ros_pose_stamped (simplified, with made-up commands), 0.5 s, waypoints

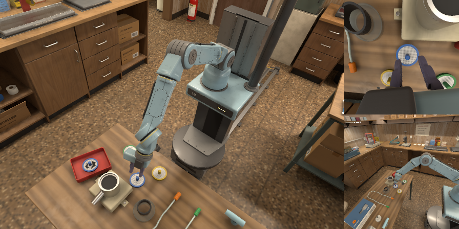R 744 60 872, 34 8 -94, 25 -97 1, 33. Base. Camera 1064 380 1706, -58 -37 -72, -61 79 9
pose: {position: {x: 0.7439, y: 0.0597, z: 0.8717}, orientation: {x: -0.976, y: -0.126, z: -0.179, w: 0.020}}
gripper: {position: 0.0328}
base: {forward: 0.0000, left: 0.0000, turn_left: 0.000}

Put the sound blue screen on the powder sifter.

pose: {position: {x: 0.7420, y: 0.0642, z: 0.8627}, orientation: {x: -0.975, y: -0.128, z: -0.178, w: 0.020}}
base: {forward: -0.0002, left: 0.0000, turn_left: 0.000}
